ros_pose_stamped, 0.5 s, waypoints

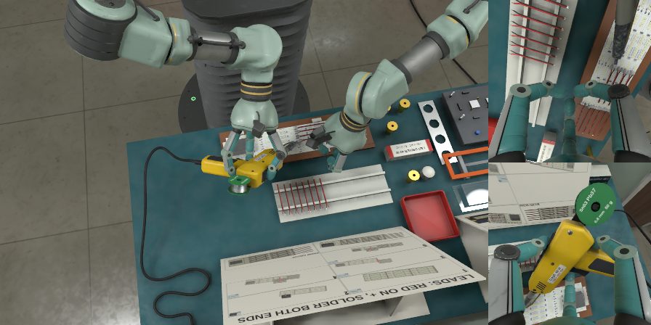R 547 -72 154, 67 -19 -72, -51 -82 -27, 63, tips 0 -42 146, 33 18 146, -34 20 146. L 508 124 46, 7 -17 -98, -69 -72 8, 13, tips 0 14 133, 13 -7 132, -13 -8 133. Base. Camera 859 -129 951, -38 5 -92, 18 98 -2
right_pose: {position: {x: 0.5470, y: -0.0719, z: 0.1542}, orientation: {x: -0.876, y: 0.303, z: -0.375, w: 0.022}}
right_gripper: {position: 0.0633}
right_thumb: {thumb_x: 0.0000, thumb_y: -0.0416, thumb_z: 0.1461}
right_index: {index_x: 0.0333, index_y: 0.0185, index_z: 0.1464}
right_middle: {middle_x: -0.0339, middle_y: 0.0200, middle_z: 0.1457}
left_pose: {position: {x: 0.5084, y: 0.1235, z: 0.0459}, orientation: {x: 0.924, y: -0.371, z: 0.063, w: 0.067}}
left_gripper: {position: 0.0134}
left_thumb: {thumb_x: 0.0000, thumb_y: 0.0145, thumb_z: 0.1331}
left_index: {index_x: 0.0126, index_y: -0.0072, index_z: 0.1324}
left_middle: {middle_x: -0.0131, middle_y: -0.0077, middle_z: 0.1326}
base: {forward: 0.0000, left: 0.0000, turn_left: 0.000}

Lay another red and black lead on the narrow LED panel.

right_pose: {position: {x: 0.5475, y: -0.0733, z: 0.1604}, orientation: {x: -0.876, y: 0.302, z: -0.375, w: 0.021}}
right_gripper: {position: 0.0487}
right_thumb: {thumb_x: 0.0010, thumb_y: -0.0125, thumb_z: 0.1370}
right_index: {index_x: 0.0051, index_y: -0.0104, index_z: 0.1294}
right_middle: {middle_x: -0.0180, middle_y: 0.0091, middle_z: 0.1399}
left_pose: {position: {x: 0.5751, y: 0.1076, z: 0.0411}, orientation: {x: 0.999, y: -0.034, z: 0.006, w: 0.007}}
left_gripper: {position: 0.0136}
left_thumb: {thumb_x: 0.0000, thumb_y: 0.0150, thumb_z: 0.1331}
left_index: {index_x: 0.0124, index_y: -0.0070, index_z: 0.1325}
left_middle: {middle_x: -0.0126, middle_y: -0.0069, middle_z: 0.1329}
